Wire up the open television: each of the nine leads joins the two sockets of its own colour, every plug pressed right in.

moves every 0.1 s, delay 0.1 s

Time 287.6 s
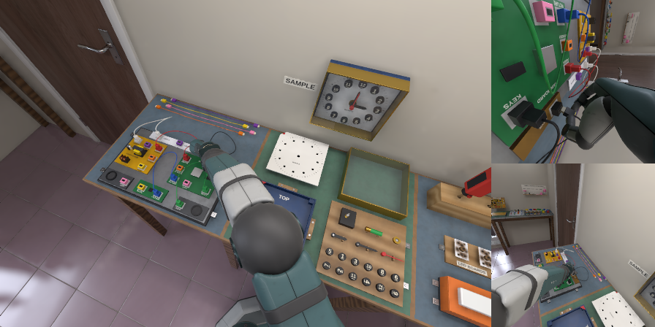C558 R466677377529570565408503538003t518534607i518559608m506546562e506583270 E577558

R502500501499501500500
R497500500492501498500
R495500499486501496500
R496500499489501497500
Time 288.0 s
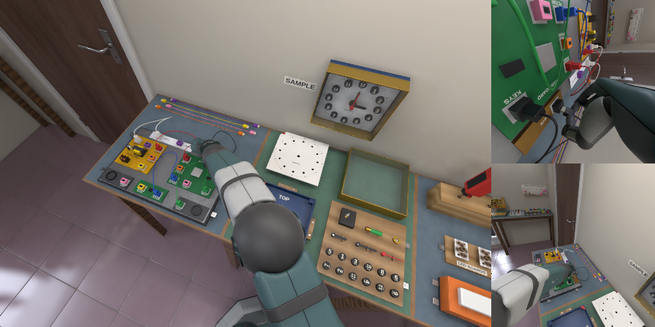C558 R466677377532576557408510539003t518534607i518559608m506546562e506584271 E577558

R499501500
R500502502500500500500
R500502503503500501500
R498502502506499502500
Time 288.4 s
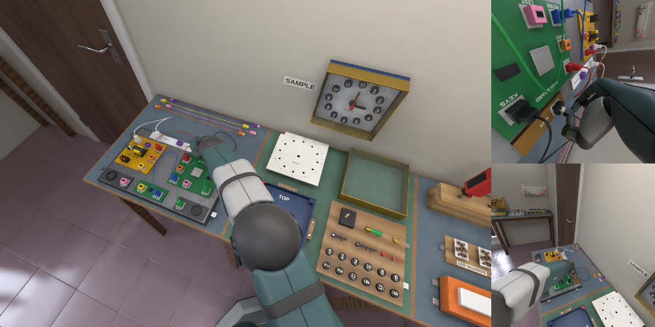C558 R466678378533577554409512539003t518534607i518559608m506546562e506586271 E577558

R497501500509498502500
R499501496511498503500
R502502494513499504500
R501502494511499503500
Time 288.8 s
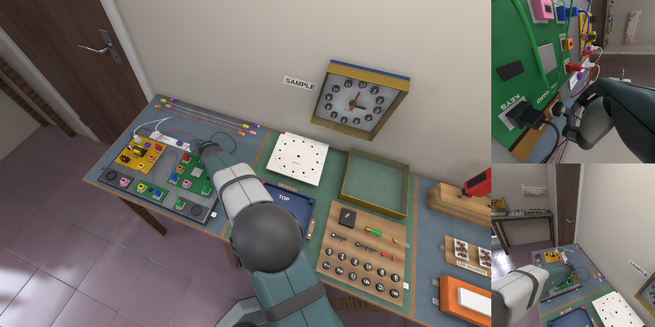C558 R465678378529570565408503538003t517534607i518559608m506546562e506585271 E577558

R499502496508499502500
R499502496507499502500
R502502495506499502500
R502502496506500502500
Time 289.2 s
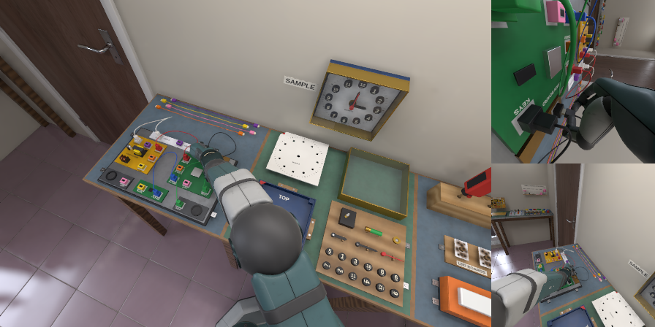C558 R465678376525563574407495537003t516534606i518559608m506546562e506583270 E577558

R500502497506500502500
hold
R500502499
R501502500500500500500
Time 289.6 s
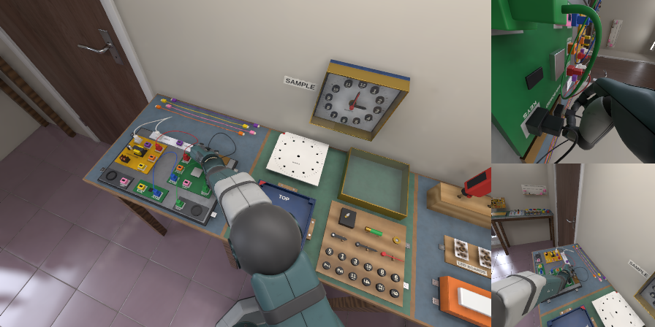C558 R465678376524559578407490536003t517534606i518559608m506546562e505583270 E577558

hold
hold
hold
R501502500497501501500t503509495i502492495m500499501
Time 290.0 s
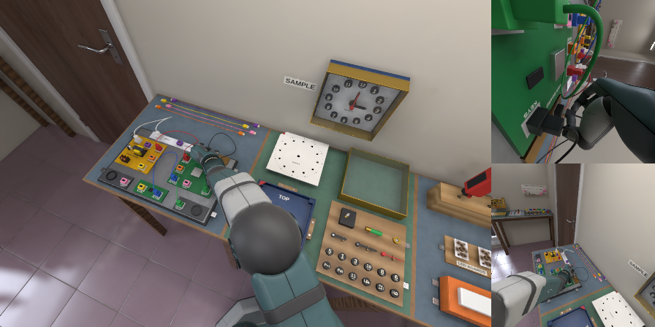C558 R465678376524558578407490536003t517534606i518559608m506546562e505584270 E577558

R501502500495502502500t503516491i503485491m500499502
R501502499500500500500t505524484i505478484
R500503499506498498500
Rt504525484i505477483
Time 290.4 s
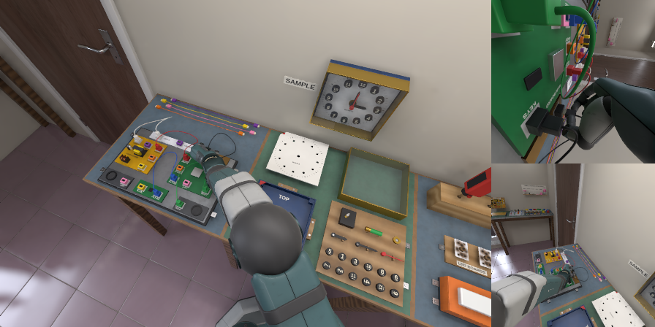C558 R465678375524559577407490536003t517534606i518559608m506545564e506583270 E577558

R500504500500500500500t504525483m500500499
R500505500i506476483
R501507500
R501508500
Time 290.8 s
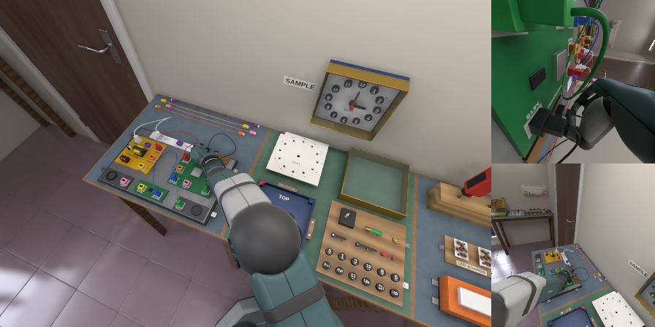C558 R465678376523558578407490536002t517534606i518559608m506545563e505584271 E577558

R501509500
R501509500t505525483i506475481
R501508500
R500507500
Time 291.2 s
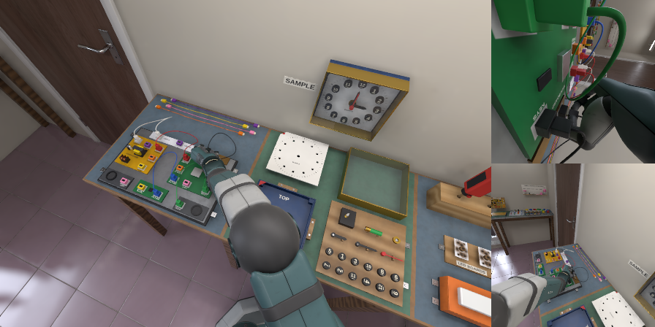C558 R465680376524558578407490536002t515535606i518559609m506545563e505585271 E577558

R500505500499500500500
hold
hold
R500502500t506523485i505477482m500500501
R500501500t505513493i503486490m500499505
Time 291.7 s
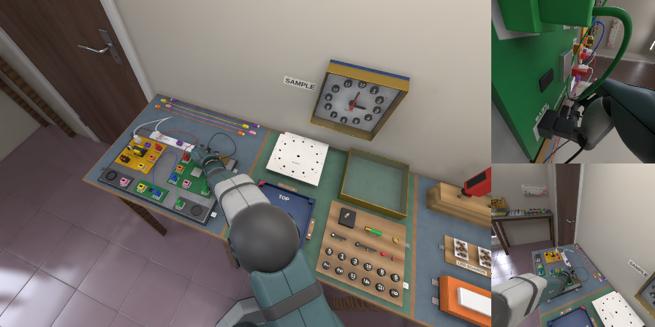C558 R465680376524558578407490536002t514535606i518559609m506545563e505586271 E577558

R500500500t503501500i500499497m500501507
Rt503496501i499504498m500499509
R500496500t503495501i499505498m500498505
R500492500m500499504
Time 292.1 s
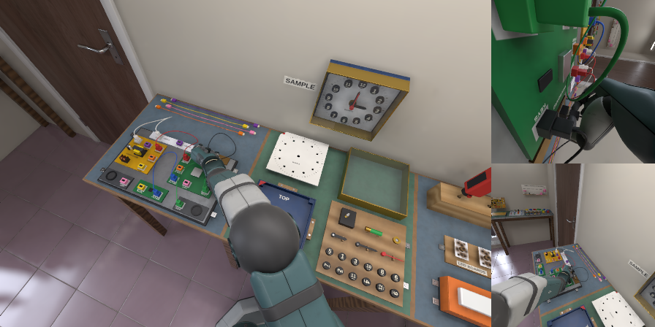C558 R465680375524558578407490536006t517532607i518562607m506543572e505585271 E577558

R501487500t501498500i500502500m500500502
R501486501t500500499i500500501
R501490501
R500496501t500501500
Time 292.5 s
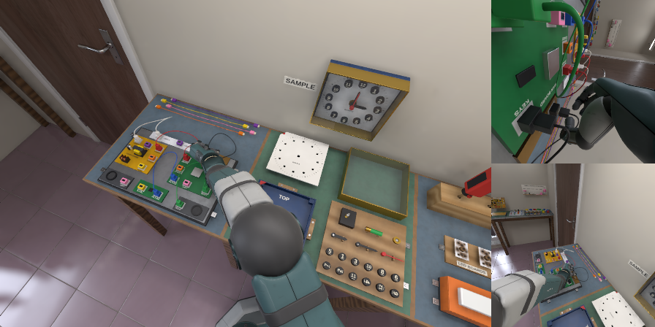C558 R465675376524558578407490536008t518530606i518564608m506543574e506582270 E577558

hold
hold
Rt500504500i501495500
Rt500504500
Ri501495500
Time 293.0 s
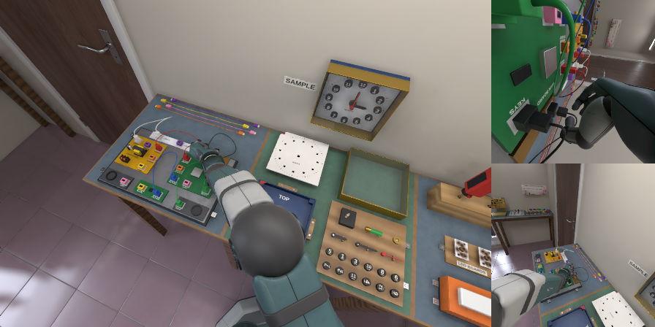C558 R465675376524558578407490536005t518532607i518561608m506543574e506582269 E577558

Rt499502500i500495500
Rt500502500i500495500
Rt500502500i500495500
Rt500497500i501495500
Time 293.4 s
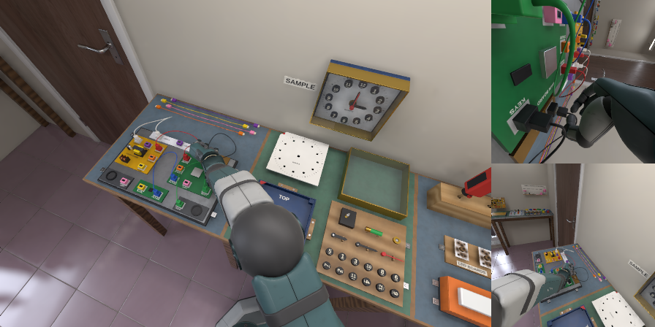C558 R465675376524558578407490536000t518535607i519556608m506543574e506582270 E577558

Rt500502498i501496498
Rt500503500i501495499
Ri500495498
R500501500t500503500i500496499
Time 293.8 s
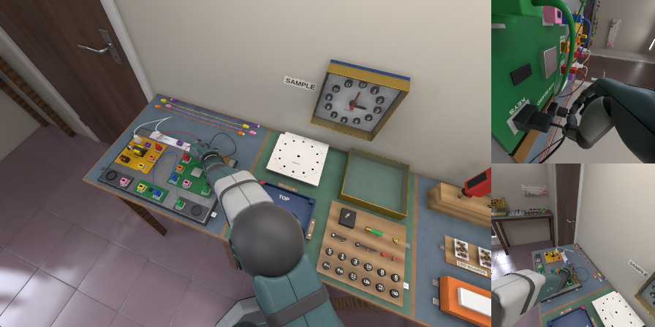C558 R465675376524558578407490536000t518537606i520551607m506543574e506582270 E577558

R500503500t500505500
R501506500i500499499
R501508500t500505497i501495496
R501511500t502511493i503488492m500500497
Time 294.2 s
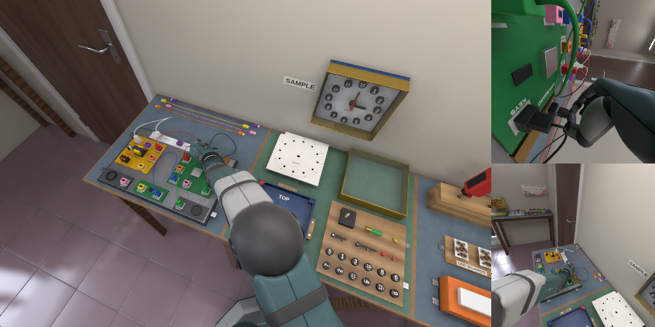C558 R465675376524558578407490536000t517539607i519551608m506543574e506582270 E577558

R501514500t503516488i504483487
R501515500t503517489i504483488m500500497
R501517499m500500497
R501519499m500500497
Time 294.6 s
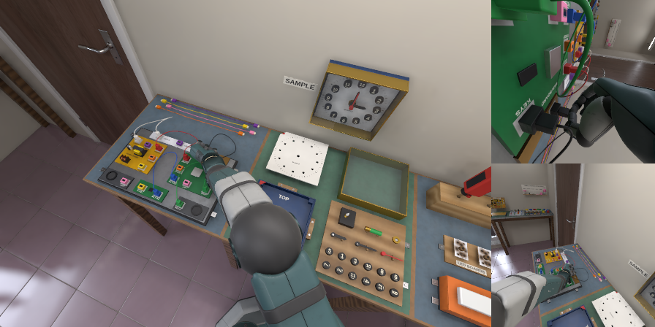C558 R465677377524558578407489536000t518540605i519550607m506543571e505584271 E577558

R501519499498500499500m500500497
Rm500500497
Rm500500497
Rm500500497
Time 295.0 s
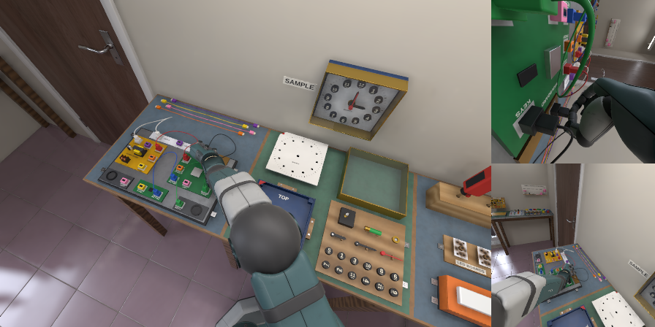C558 R464677377523558578407489536000t518540605i519550606m507544567e505584272 E577558

Rt502515491
R502517500t501510494i502490493m500500501
R501514500t501500500i500502499m500500502
R501509500t500492503i498511501m500500507
R500505500t500490504i498512502m500501505
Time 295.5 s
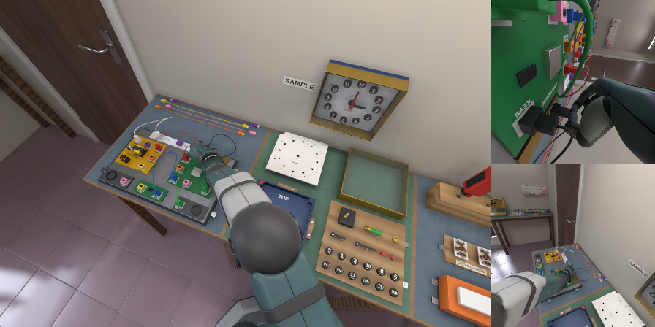C558 R464677377524559578407490536000t517539604i519553605m507543568e505584271 E577558

R500500500t501489504i498512503m500500504
R501496499t502490502i499506501m500500502
R501492495t503493501i500501500m500500502
R499488491500499500500t502494500i500501500m500500503
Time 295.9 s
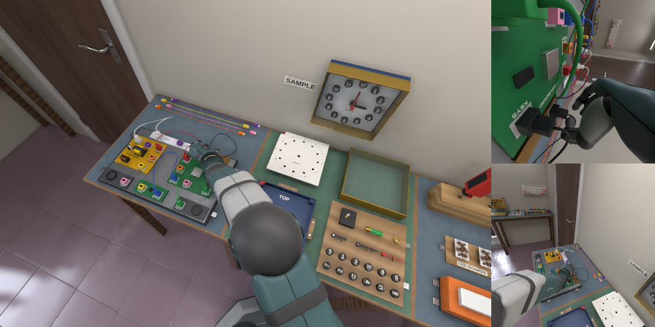C558 R465676376524559577407490536010t517529607i518564608m507543572e506582270 E577558

R503482486498501501500t500499499i500501500
R513479483494503503500t499501499
R529480483488509506500
R543484483482514509500t499502500
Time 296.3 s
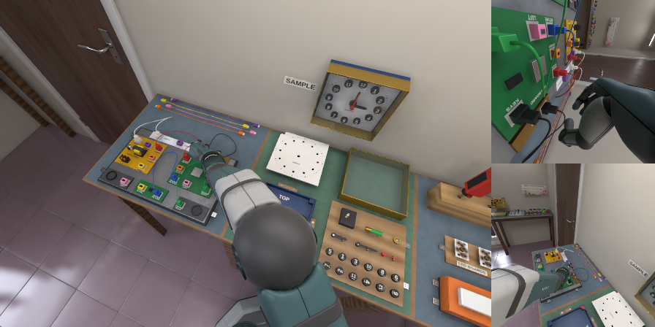C558 R468668370524564573409490539012t518527606i518565608m507544574e507574266 E577558

R554488485478519511500t500501500
R561491487477523512500
R561493489478524512500
R555494491481523510500
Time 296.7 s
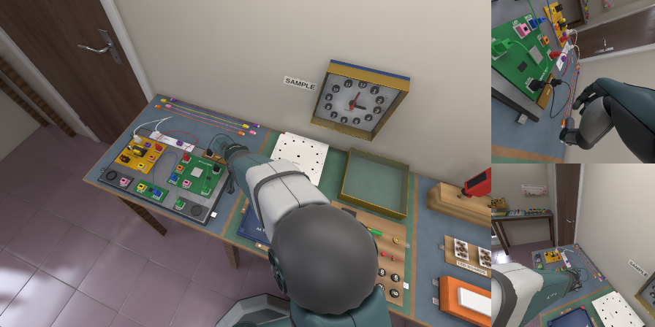C558 R491664362528586542426492566011t518529606i518565608m507544574e517561261 E577558

R542496493485518507500
R528497496491512504500
R515499498496506502500
hold
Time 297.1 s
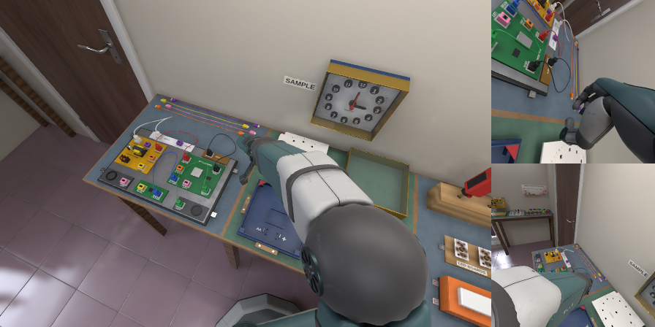C558 R506663358526595519443499582010t518529606i518565608m507544574e525557259 E577558

hold
hold
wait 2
B499500499
B495500496
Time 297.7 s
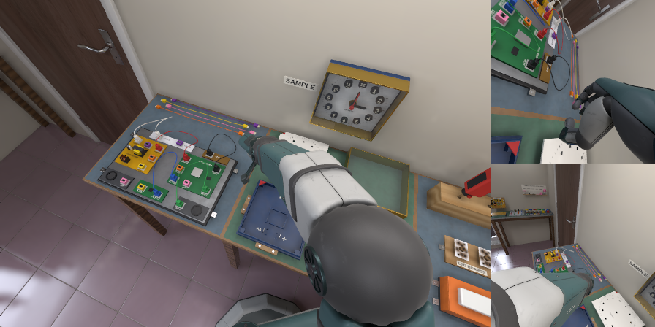C558 R506663359526595519444499583010t518529606i518565608m507544574e525557259 E577558

B489500492
B483500487
B478500482
B472501478
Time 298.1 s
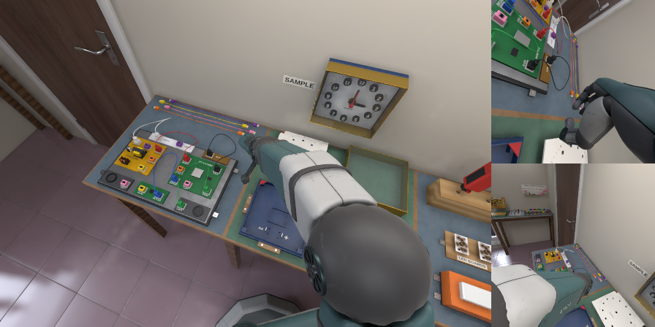C558 R506663359526595519444499583010t518529606i518565608m507544574e526557260 E577558

R501500500 B467501474
B462501471
B457501467
B452502463
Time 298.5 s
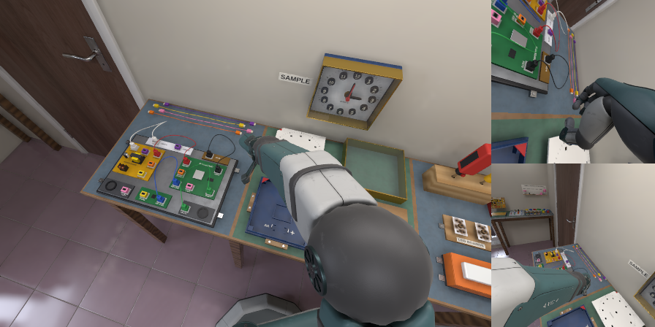C558 R506663359526595519444499583010t518529606i518565608m507544574e527557260 E577558

B448502459
B444502457
R500499500 B441503454
R501499500 B437503450
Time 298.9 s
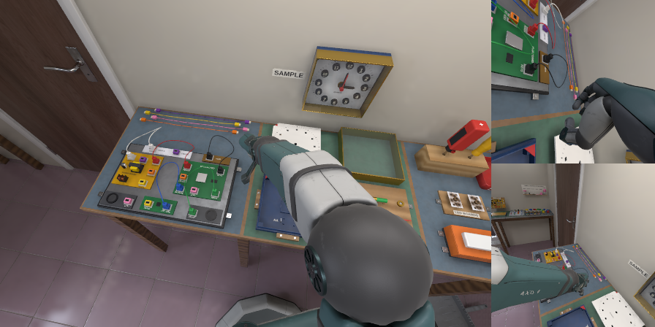C558 R506663359526595519444499583010t518529606i518565608m507544574e527557260 E577558

R501500500 B434503449
B431503448
B429504444
B427504443
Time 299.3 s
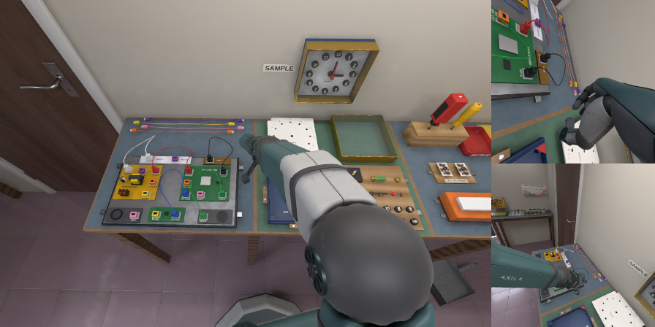C558 R507663359526595519444499583010t518529606i518565608m507544574e528557260 E577558

R501500500 B426504443
B425504442
B424505441
B424505442
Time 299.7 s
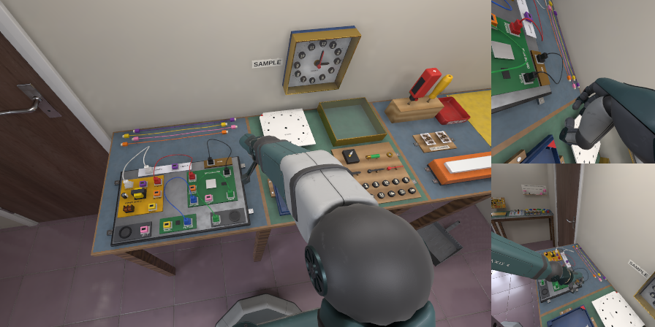C558 R507663359527595519444499583010t518529606i518565608m507544574e528557261 E577558

B425504443
B426504444
B427504443
B428504444
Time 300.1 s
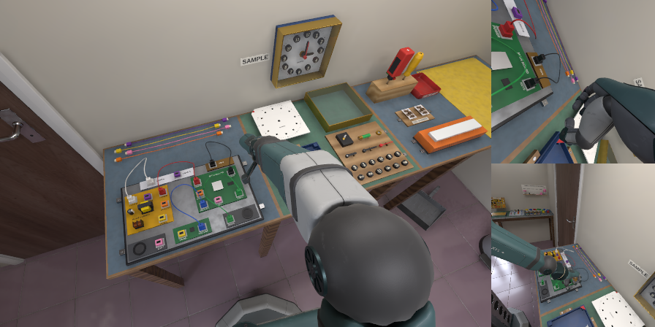C558 R507663359527595519444499583010t518529606i518565608m507544574e528557260 E577558

B430504447
B433504448
B436504451
B439503454
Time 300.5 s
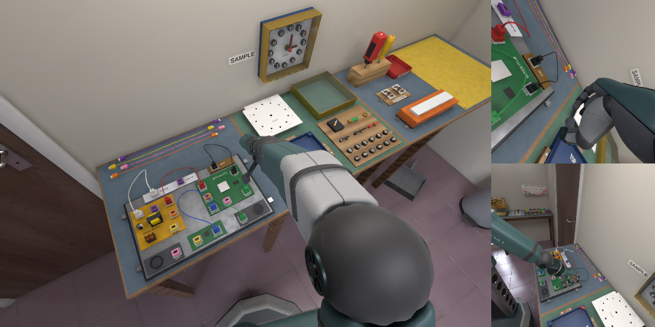C558 R507663359527595519444499583010t518529606i518565608m507544574e528557260 E577558

B443503457
B447503460
B451503463
B456502468
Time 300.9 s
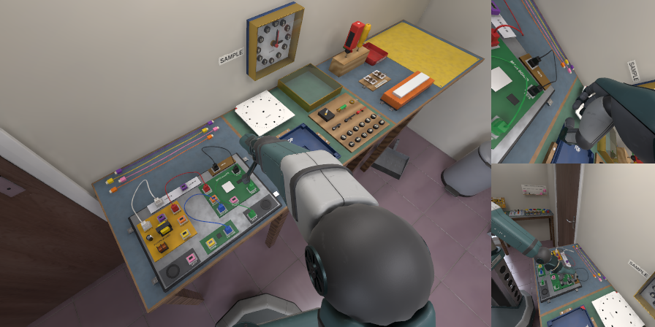C558 R507663359527595519444499583010t518529606i518565608m507544574e525557259 E577558

R499500500 B461502473
B465501477
B471501481
B476501485
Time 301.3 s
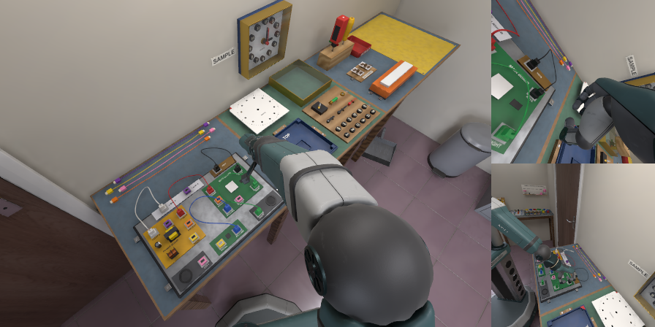C558 R507663359526595519444499583010t518529606i518565608m507544574e527557260 E577558

R500500500 B482501489
B487501493
B493501496
B498501500
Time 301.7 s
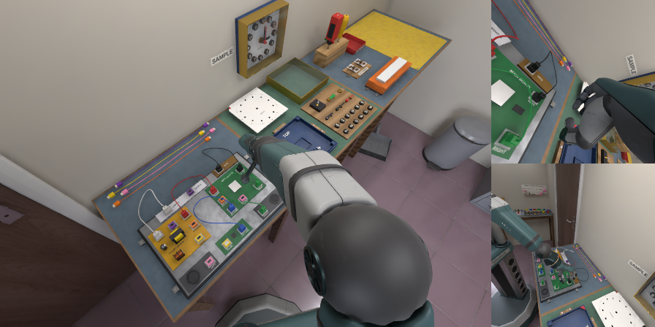C558 R506663359526595519444499583010t518529606i518565608m507544574e526557260 E577558

B501501508
B501501518
B500501529
R499499499 B500501540
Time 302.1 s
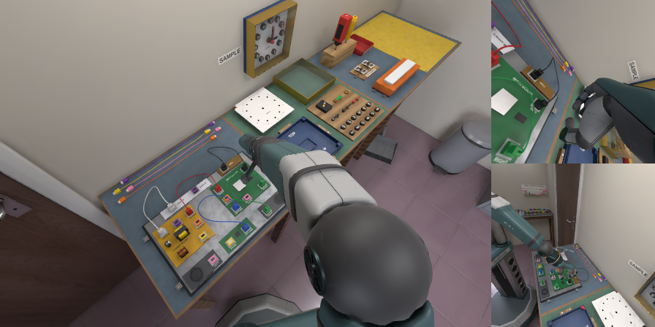C558 R506663359526595519444499583010t518529606i518565608m507544574e526557259 E577558

R499499499 B500501550
B500501559
R499500500 B499501567
B499501573
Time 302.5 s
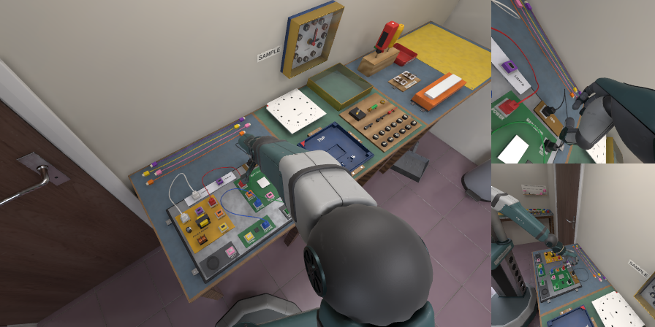C558 R506663358526595519443499582010t518529606i518565608m507544574e527557259 E577558

B499501577
B500501579
B499501580
B499501579
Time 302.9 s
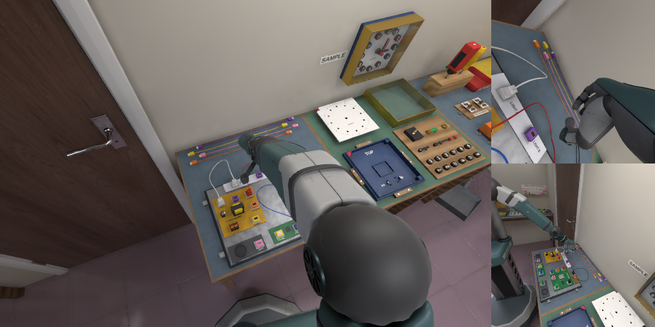C558 R506663359526595519443499582010t518529606i518565608m507544574e525557259 E577558

B499501579
B499501575
B499501568
B499501562
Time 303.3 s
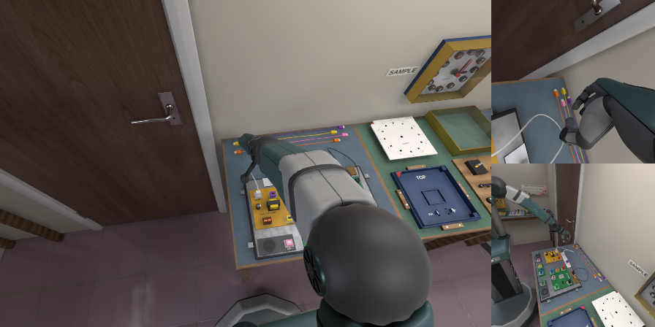C558 R506663359526595519443499582010t518529606i518565608m507544574e527557259 E577558

B499501555
B499501545
B499501535
R501500500 B499501524
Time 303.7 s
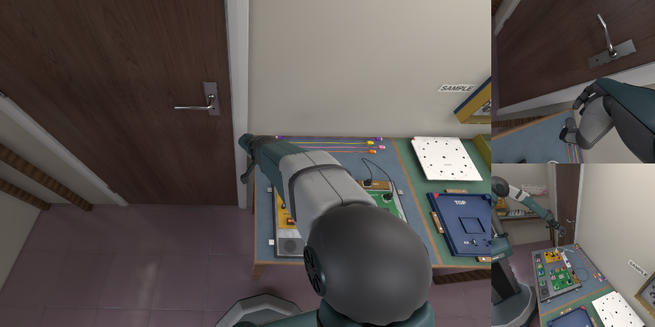C558 R506663359526595519443499582010t518529606i518565608m507544574e526557259 E577558

B499501513
R501500500
hold
hold
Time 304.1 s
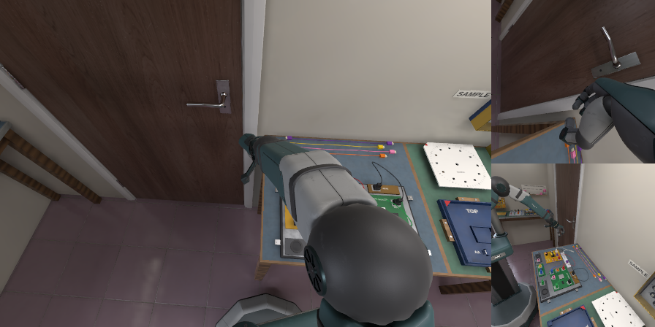C558 R506663359526595519444499583010t518529606i518565608m507544574e525557259 E577558

hold
R510501501500502500500 B500500500
R523502503500504500500
R540503505500507500500
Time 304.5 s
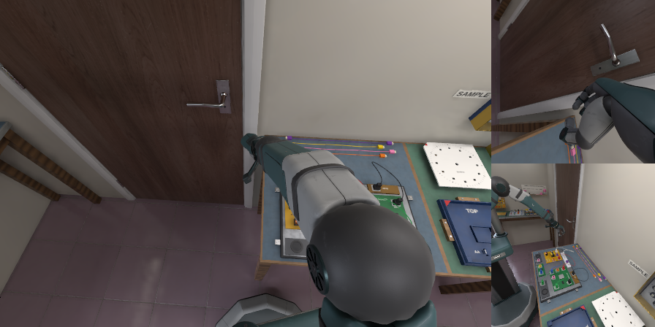C558 R509663359527595518445499584010t518529606i518565608m507544574e526557260 E577558

R554504507500509500500
R564505508500511500500
R569506509500512500500
R571506509500512499500
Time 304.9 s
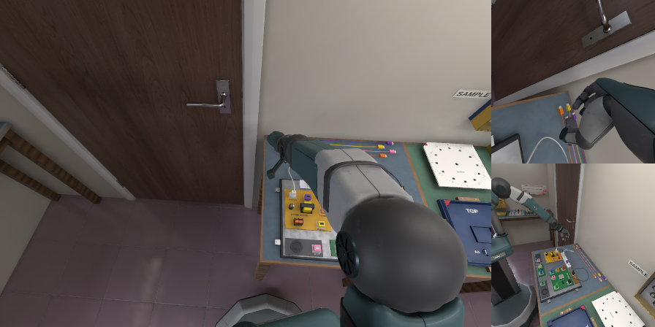C558 R532665362529595514457499590010t518529606i518565608m507544574e534558261 E577558

R571505509500511499500
R571505508500511499500
R571505508501511500500
R571506508501511500500
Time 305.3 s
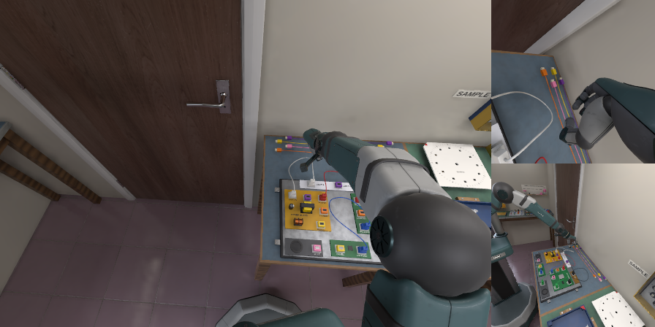C558 R561668366531595509473500596010t518529606i518565608m507544574e545562265 E577558

R571505509500511499500
R570505509500510499500
R570505508500510499500
R570506508500510499500
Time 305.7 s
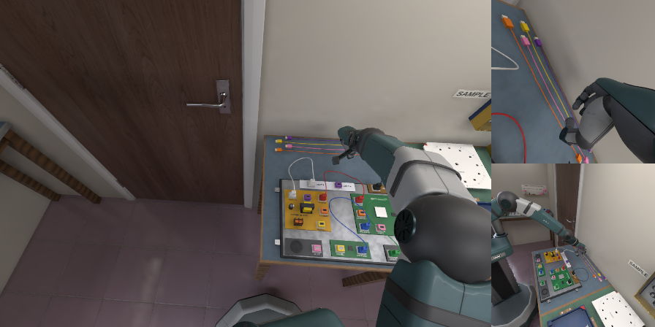C558 R594670370533594503490500600010t518529606i518565608m507544574e561573268 E577558

R570505508500509499500
R567505508501508499500
R562505507501508499500
R548504505501506500500
